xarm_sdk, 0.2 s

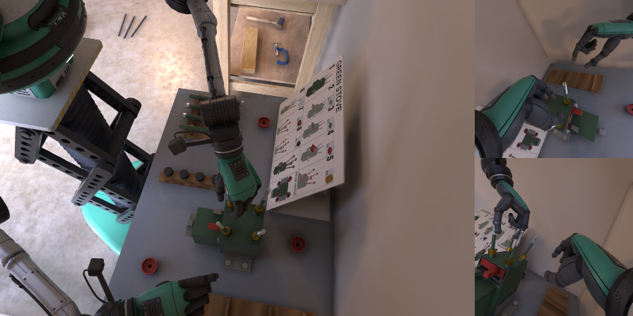R 444 -367 230, 59 49 -64, 68 14 72, 20, tips 15 23 124, 15 71 125, 7 43 74, -10 40 66, -21 39 60. L 461 -213 247, -16 -15 -98, -71 71 1, 19, tips 15 -23 124, 15 -71 125, 6 -44 74, -10 -40 66, -21 -39 60. Base. Camera 511 -445 883, -7 49 -87, 99 17 2
right.set_servo_cartesian([443.9, -367.4, 229.6, 131.6, -14.5, 117.6])
right.set_gripper_position(174)
right.move_thumb(14.9, 22.6, 124.5)
right.move_index(14.9, 71.1, 125.0)
right.move_middle(6.5, 43.4, 74.1)
right.move_ring(-9.8, 39.7, 66.1)
right.move_little(-21.1, 38.9, 59.7)
left.set_servo_cartesian([460.6, -212.5, 247.0, 179.6, -12.7, -135.0])
left.set_gripper_position(170)
left.move_thumb(15.2, -23.0, 124.1)
left.move_index(14.8, -70.8, 125.2)
left.move_middle(6.3, -43.6, 74.1)
left.move_ring(-10.0, -39.8, 66.0)
left.move_little(-21.1, -38.7, 59.8)
base.move(0.0, 0.0, 0.0)

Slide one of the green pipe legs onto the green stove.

right.set_servo_cartesian([443.7, -366.7, 229.9, 131.6, -14.5, 117.6])
right.set_gripper_position(175)
right.move_thumb(14.8, 22.7, 124.5)
right.move_index(14.8, 70.8, 125.0)
right.move_middle(6.5, 43.5, 74.3)
right.move_ring(-9.8, 39.8, 66.1)
right.move_little(-20.9, 38.8, 59.8)
left.set_servo_cartesian([460.5, -212.1, 247.2, 179.6, -12.7, -135.1])
left.set_gripper_position(320)
left.move_thumb(15.2, -9.0, 126.1)
left.move_index(14.8, -87.8, 127.2)
left.move_middle(5.3, -47.6, 95.1)
left.move_ring(-10.1, -39.8, 65.9)
left.move_little(-20.8, -38.6, 59.9)
base.move(0.0, 0.3, 0.0)
